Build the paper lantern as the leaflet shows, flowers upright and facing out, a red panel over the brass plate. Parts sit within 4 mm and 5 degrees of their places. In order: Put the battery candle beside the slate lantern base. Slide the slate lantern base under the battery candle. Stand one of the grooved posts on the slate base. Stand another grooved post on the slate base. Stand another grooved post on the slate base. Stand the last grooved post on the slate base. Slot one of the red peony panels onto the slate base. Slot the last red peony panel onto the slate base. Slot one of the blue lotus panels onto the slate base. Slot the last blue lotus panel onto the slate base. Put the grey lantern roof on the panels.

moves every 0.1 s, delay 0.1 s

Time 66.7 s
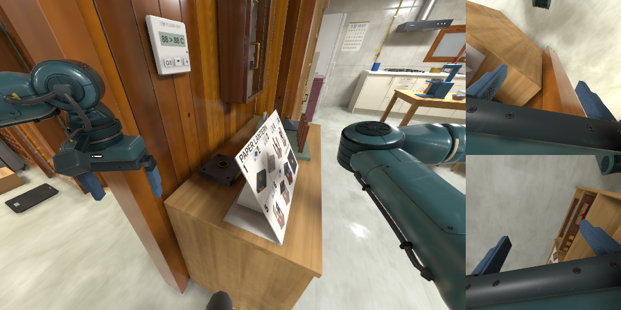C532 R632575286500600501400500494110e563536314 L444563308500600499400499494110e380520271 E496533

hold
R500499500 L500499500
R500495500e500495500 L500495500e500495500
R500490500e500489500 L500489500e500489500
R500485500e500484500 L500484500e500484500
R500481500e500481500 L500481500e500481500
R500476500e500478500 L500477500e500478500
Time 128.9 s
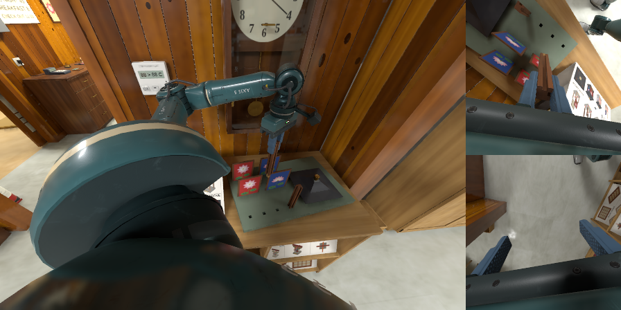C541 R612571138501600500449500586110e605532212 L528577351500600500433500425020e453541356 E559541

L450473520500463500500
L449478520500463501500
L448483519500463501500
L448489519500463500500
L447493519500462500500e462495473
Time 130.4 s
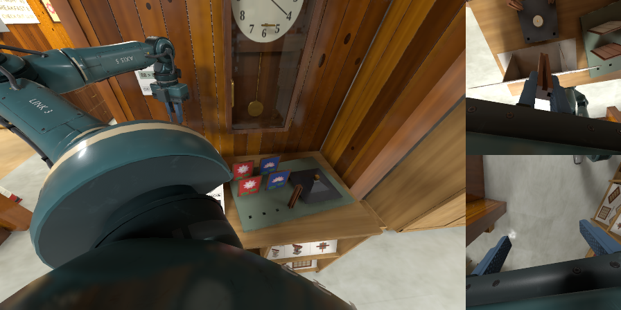C541 R612571138501600500449500586110e605532212 L446572379498600498596501472020e408520316 E559541

L471542509500480500500e497509499
L480545507500486500500e498512502
L489546504500492500500e500511505
L494546502500496501500e501510506
L498545501
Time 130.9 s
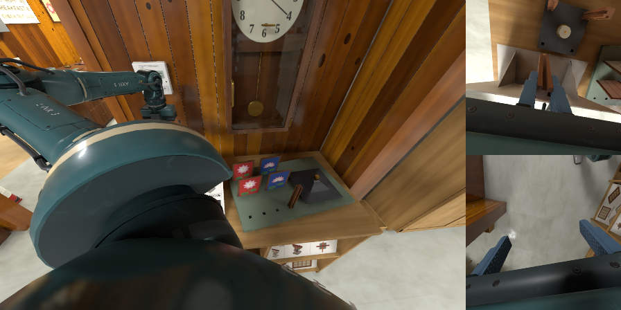C541 R612571138501600500449500586110e605532212 L431597383498600497600502506020e407525316 E559541

L500544500
L501543500
L501541501
L500533501e504512509
L500523500e502510505
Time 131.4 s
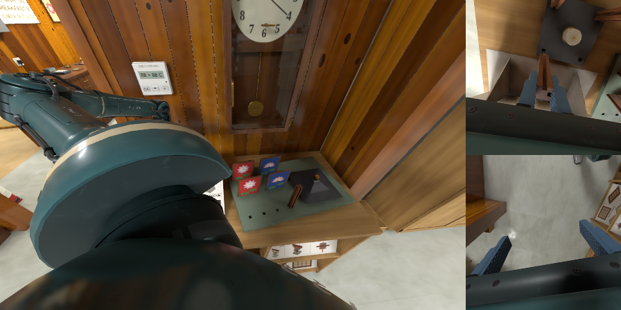C541 R612571138501600500449500586110e605532212 L431620383498600497600502507020e410530323 E559541

L500512499e502504504
hold
hold
hold
L499503499501500499500
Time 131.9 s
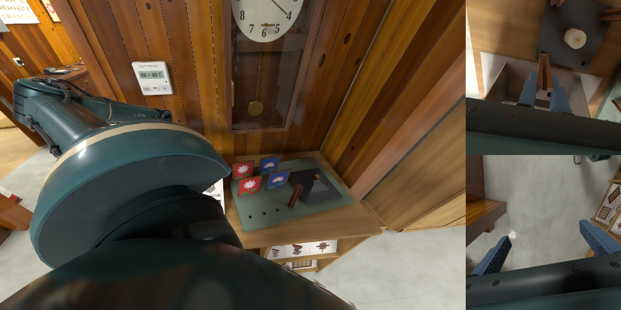C541 R612571138501600500449500586110e605532212 L431624383498600497600502507020e410531324 E559541

L498505499502501499500
L498506499
L499507499
L500507499
L500507500
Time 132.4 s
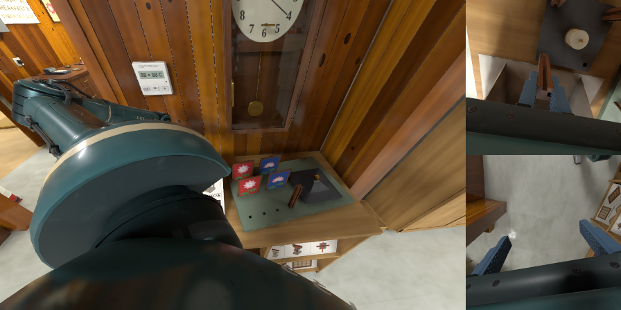C541 R612571138501600500449500586110e605532212 L430627382499600499600501506020e410531323 E559541

L500507500501500500500
L500508500
L500508500
L500508501
L500505501
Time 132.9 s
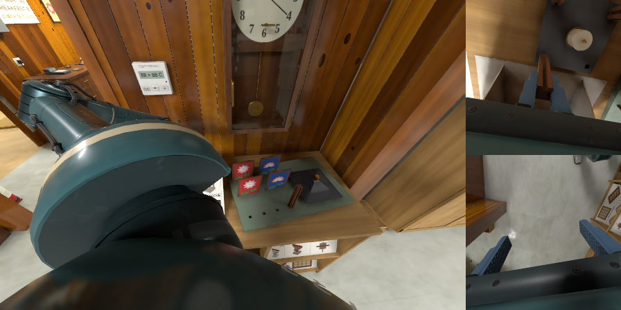C541 R612571138501600500449500586110e605532212 L430632382499600499600501506020e411532325 E559541

hold
hold
L500501500500500500521
hold
L500500500
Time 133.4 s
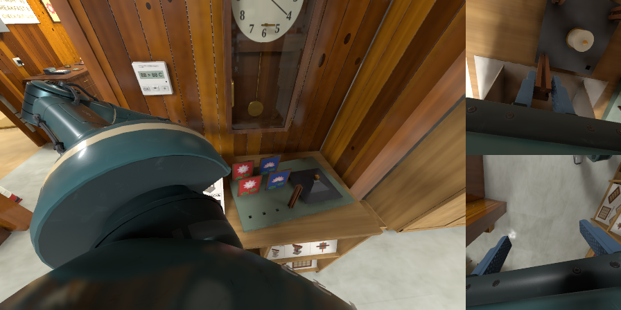C541 R612571138501600500449500586110e605532212 L430632382499600499600501506030e411533326 E559541

hold
hold
hold
L500494500
L500484500
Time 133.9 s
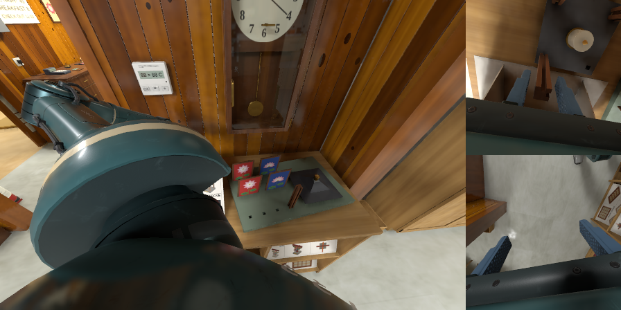C541 R612571138501600500449500586110e605532212 L430632382499600499600501506041e411533326 E559541

L500470499e492494487
L501457499
L506448497
L514443493
L527447488500499499500e495486485
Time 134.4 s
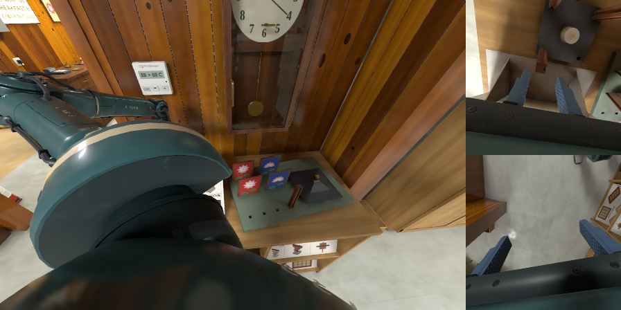C541 R612571138501600500449500586110e605532212 L432611381499600499600501506041e408527319 E559541

L541459482500498499500e498491492
L552475478500497500500e502494501
L559489475499497500500e506497511
L562498475499498500500e509503519
L563500477499498499500
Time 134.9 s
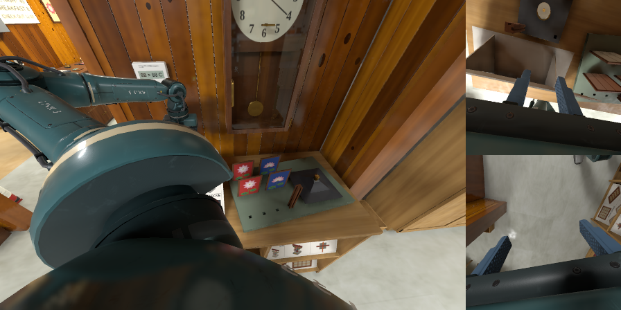C541 R612571138501600500449500586110e605532212 L457596371499600500599501510041e407522316 E559541

L563500479500497499500
L563499480500497499500
L563499481499497500500
L563500482
L564500483500498499500
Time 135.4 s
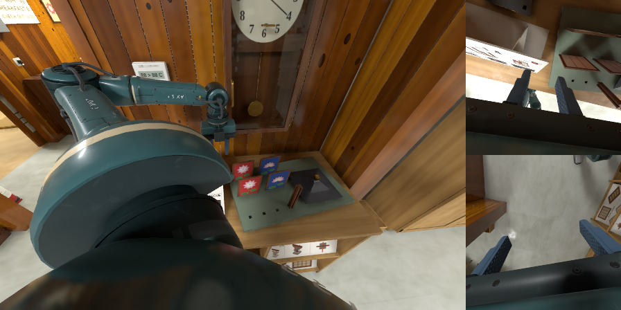C541 R612571138501600500449500586110e605532212 L491595360498600499599502515041e419527334 E559541

L564499485500497499500
L564499486500497499500
L564499486500497500500
L565499487500497500500e565525523
L565499488500498499500
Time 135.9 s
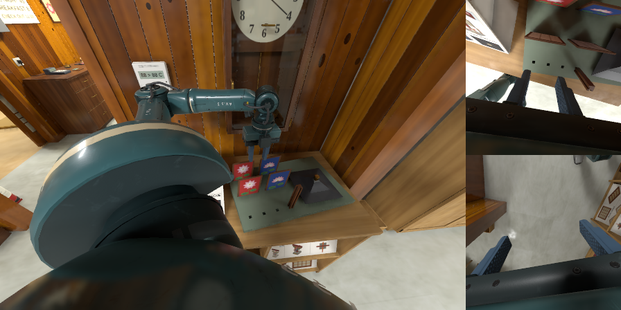C541 R612571138501600500449500586110e605532212 L525595351499600500598501520041e447543353 E559541

L563503489500498499500
L561510489500498500500
L554519490500498500500
L546530491
L534540494501499499500
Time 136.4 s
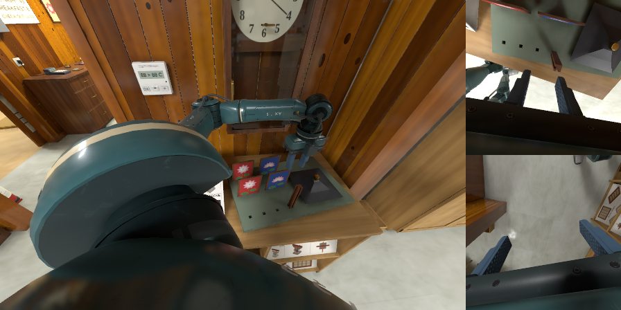C541 R612571138501600500449500586110e605532212 L557600346499600499597502523041e481552357 E559541

L521546497501499499500
L511542499
L504533500
L500521501
L499509500
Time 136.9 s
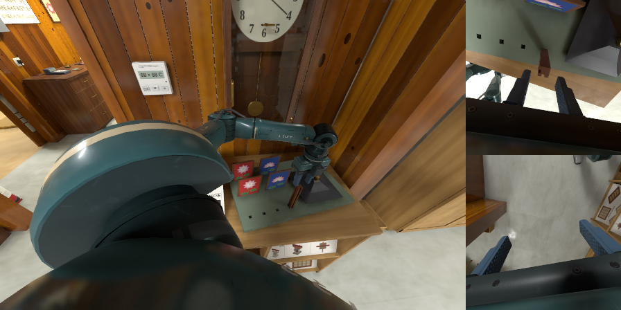C541 R612571138501600500449500586110e605532212 L565620344499600500597501524041e491561353 E559541

L500502500
hold
hold
L500511500
L501522500
L501527500499500501500
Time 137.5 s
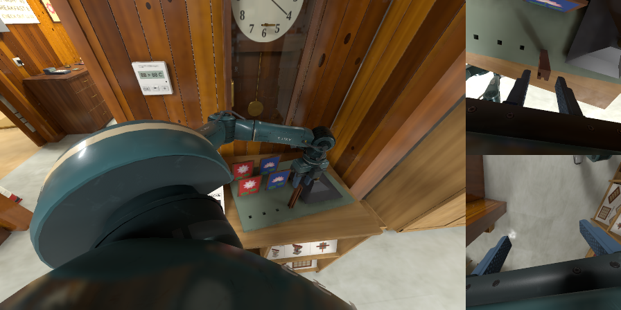C541 R612571138501600500449500586110e605532212 L565625344499600500597501524041e491564353 E559541

L500525501
L500518501
L500511500
L500505500
hold
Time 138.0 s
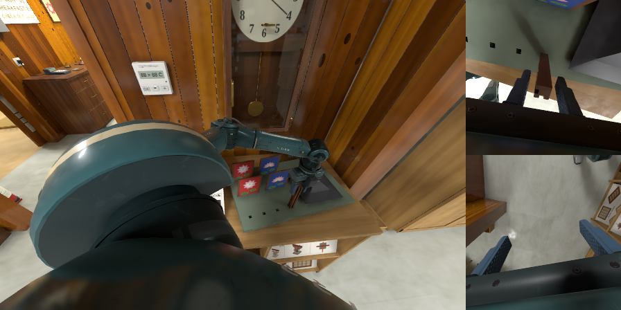C541 R612571138501600500449500586110e605532212 L566634344499600499597501524041e492567351 E559541

hold
L500499500500500500460
hold
L500500500
hold
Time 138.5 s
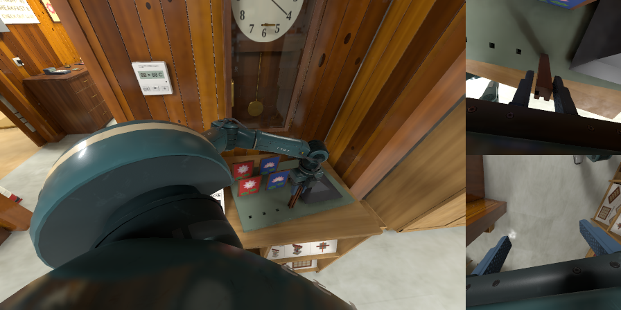C541 R612571138501600500449500586110e605532212 L566634344499600499597501524026e492567351 E559541

hold
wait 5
L499501500
hold
hold
hold
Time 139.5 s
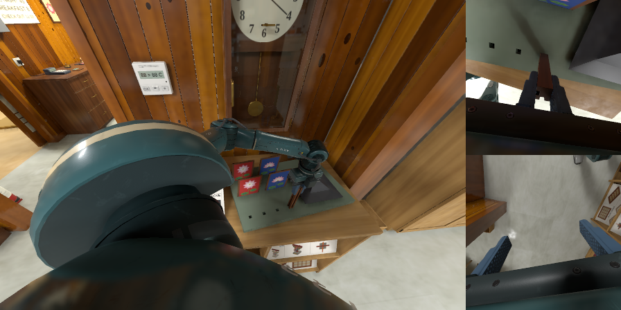C541 R612571138501600500449500586110e605532212 L565635344499600499597501524020e492567351 E559541

L500490500
L499477500
L500461500500499500500
L500450499e498477508
L499442500500500500500e499474508
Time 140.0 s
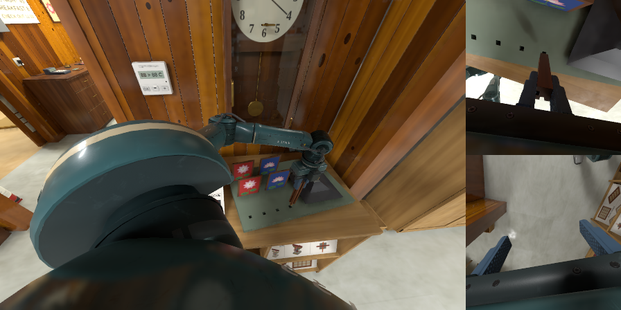C541 R612571138501600500449500586110e605532212 L565623344499600500597501525020e491564353 E559541

L497440500500502500500
L491439501500504500500
L482440502500507500500
L471444504499510500500
L461451506499514501500
